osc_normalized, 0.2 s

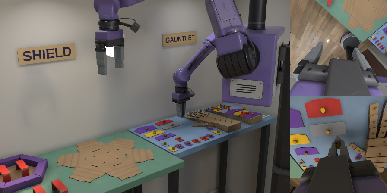R 458 -331 74, 0 0 -100, -38 -92 0, 14. L 445 382 467, 0 0 -100, 0 -100 0, 94. Base. Camera -135 1314 687, 42 -86 -28, -90 -44 -2

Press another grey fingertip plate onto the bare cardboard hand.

[0.046, -0.273, -0.003, 0.004, 0.001, 0.023, 0.78, 0.000, 0.000, 0.000, 0.000, 0.000, 0.000, -1.00, 0.000, 0.000, 0.000]
